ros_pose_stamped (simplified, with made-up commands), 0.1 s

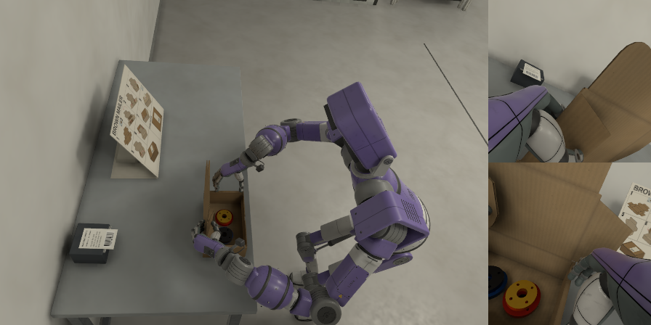R 510 -123 874, 0 25 -97, 100 -7 -2, 77, tips 14 0 124, 22 93 125, 4 91 126, -13 92 122. L 601 66 930, -1 -94 -34, -100 2 -2, 19, tips 15 -22 124, 21 -54 124, 4 -58 124, -12 -55 122. Base. Camera 626 708 2054, -12 -63 -77, -99 6 11
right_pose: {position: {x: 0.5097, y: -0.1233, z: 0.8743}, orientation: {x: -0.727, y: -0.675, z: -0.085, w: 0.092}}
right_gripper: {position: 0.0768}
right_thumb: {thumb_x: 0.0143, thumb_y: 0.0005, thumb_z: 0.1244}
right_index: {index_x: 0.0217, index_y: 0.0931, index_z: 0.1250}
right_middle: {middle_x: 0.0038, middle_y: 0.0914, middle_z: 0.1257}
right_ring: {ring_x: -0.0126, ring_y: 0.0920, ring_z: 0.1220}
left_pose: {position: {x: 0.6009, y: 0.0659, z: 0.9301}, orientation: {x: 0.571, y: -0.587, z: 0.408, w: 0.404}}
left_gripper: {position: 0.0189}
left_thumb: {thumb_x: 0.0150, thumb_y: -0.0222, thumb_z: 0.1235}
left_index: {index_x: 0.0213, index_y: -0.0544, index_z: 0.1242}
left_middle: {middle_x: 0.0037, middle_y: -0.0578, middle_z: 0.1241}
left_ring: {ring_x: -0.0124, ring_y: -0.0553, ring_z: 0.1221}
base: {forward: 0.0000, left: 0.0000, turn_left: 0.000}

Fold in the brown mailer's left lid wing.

right_pose: {position: {x: 0.5058, y: -0.1232, z: 0.8596}, orientation: {x: -0.730, y: -0.673, z: -0.068, w: 0.102}}
right_gripper: {position: 0.0620}
right_thumb: {thumb_x: 0.0153, thumb_y: 0.0040, thumb_z: 0.1249}
right_index: {index_x: 0.0202, index_y: 0.0862, index_z: 0.1260}
right_middle: {middle_x: 0.0039, middle_y: 0.0916, middle_z: 0.1257}
right_ring: {ring_x: -0.0126, ring_y: 0.0922, ring_z: 0.1220}
left_pose: {position: {x: 0.5961, y: 0.0732, z: 0.9300}, orientation: {x: 0.564, y: -0.594, z: 0.400, w: 0.410}}
left_gripper: {position: 0.0199}
left_thumb: {thumb_x: 0.0155, thumb_y: -0.0212, thumb_z: 0.1235}
left_index: {index_x: 0.0208, index_y: -0.0555, index_z: 0.1242}
left_middle: {middle_x: 0.0037, middle_y: -0.0592, middle_z: 0.1243}
left_ring: {ring_x: -0.0124, ring_y: -0.0552, ring_z: 0.1209}
